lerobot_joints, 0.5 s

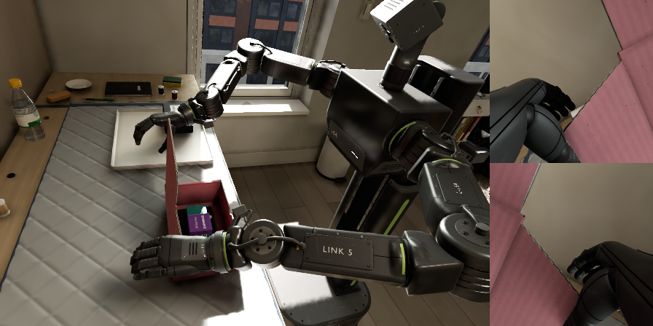R joints 97 36 -107 95 20 -42 103, 683 -79 179, 50 29 -82, 86 0 52, 53, tips 8 7 104, 18 73 106, 3 73 105, -11 72 102, -22 70 93. L joints 101 59 -112 90 35 -15 81, 682 280 179, 49 -30 -82, -86 1 -51, 53, tips 7 -6 104, 18 -72 105, 3 -72 105, -10 -73 102, -23 -74 92. Torso joints 638. Base. Camera 672 596 644, -29 -74 -60, -95 27 13
{"right_j1.pos": 97.1, "right_j2.pos": 35.7, "right_j3.pos": -106.8, "right_j4.pos": 94.8, "right_j5.pos": 20.2, "right_j6.pos": -42.4, "right_j7.pos": 103.0, "right_grip.pos": 66, "right_thumb_x.pos": 8.0, "right_thumb_y.pos": 6.7, "right_thumb_z.pos": 104.0, "right_index_x.pos": 17.7, "right_index_y.pos": 72.6, "right_index_z.pos": 105.5, "right_middle_x.pos": 3.5, "right_middle_y.pos": 72.5, "right_middle_z.pos": 105.3, "right_ring_x.pos": -10.9, "right_ring_y.pos": 72.4, "right_ring_z.pos": 102.3, "right_little_x.pos": -22.4, "right_little_y.pos": 70.4, "right_little_z.pos": 92.9, "left_j1.pos": 100.8, "left_j2.pos": 59.1, "left_j3.pos": -112.3, "left_j4.pos": 90.2, "left_j5.pos": 34.6, "left_j6.pos": -15.5, "left_j7.pos": 80.7, "left_grip.pos": 66, "left_thumb_x.pos": 7.4, "left_thumb_y.pos": -6.4, "left_thumb_z.pos": 104.1, "left_index_x.pos": 17.7, "left_index_y.pos": -72.5, "left_index_z.pos": 105.3, "left_middle_x.pos": 3.5, "left_middle_y.pos": -72.1, "left_middle_z.pos": 105.3, "left_ring_x.pos": -10.4, "left_ring_y.pos": -72.7, "left_ring_z.pos": 102.2, "left_little_x.pos": -22.7, "left_little_y.pos": -74.2, "left_little_z.pos": 91.6, "t1.pos": 637.5, "forward.pos": 0.0, "left.pos": 0.0, "turn_left.pos": 0.0}

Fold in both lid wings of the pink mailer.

{"right_j1.pos": 98.7, "right_j2.pos": 32.4, "right_j3.pos": -107.5, "right_j4.pos": 102.9, "right_j5.pos": 20.3, "right_j6.pos": -55.8, "right_j7.pos": 104.7, "right_grip.pos": 67, "right_thumb_x.pos": 17.0, "right_thumb_y.pos": 6.5, "right_thumb_z.pos": 104.8, "right_index_x.pos": 17.7, "right_index_y.pos": 72.8, "right_index_z.pos": 105.5, "right_middle_x.pos": 3.4, "right_middle_y.pos": 71.8, "right_middle_z.pos": 105.3, "right_ring_x.pos": -10.9, "right_ring_y.pos": 72.3, "right_ring_z.pos": 102.3, "right_little_x.pos": -23.4, "right_little_y.pos": 74.7, "right_little_z.pos": 91.8, "left_j1.pos": 97.2, "left_j2.pos": 62.4, "left_j3.pos": -105.8, "left_j4.pos": 104.3, "left_j5.pos": 25.0, "left_j6.pos": -30.9, "left_j7.pos": 85.9, "left_grip.pos": 66, "left_thumb_x.pos": 16.9, "left_thumb_y.pos": -6.5, "left_thumb_z.pos": 105.0, "left_index_x.pos": 17.7, "left_index_y.pos": -72.6, "left_index_z.pos": 105.3, "left_middle_x.pos": 3.4, "left_middle_y.pos": -72.0, "left_middle_z.pos": 105.3, "left_ring_x.pos": -10.4, "left_ring_y.pos": -72.5, "left_ring_z.pos": 102.2, "left_little_x.pos": -22.7, "left_little_y.pos": -74.2, "left_little_z.pos": 91.7, "t1.pos": 637.8, "forward.pos": 0.0, "left.pos": -0.1, "turn_left.pos": 0.0}
